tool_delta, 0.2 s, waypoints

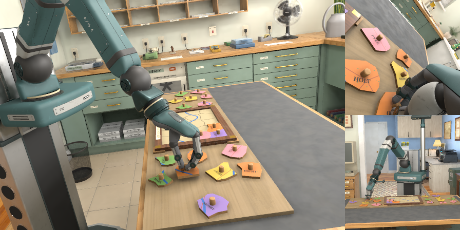R -10 341 584, -7 98 -17, 93 0 -36, 4, tips 15 37 125, 24 56 125, 6 57 125. Camera 377, -4 34 94, 99 12 0

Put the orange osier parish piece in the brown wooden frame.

R504496471500501500496t500504498i500498500m500499500
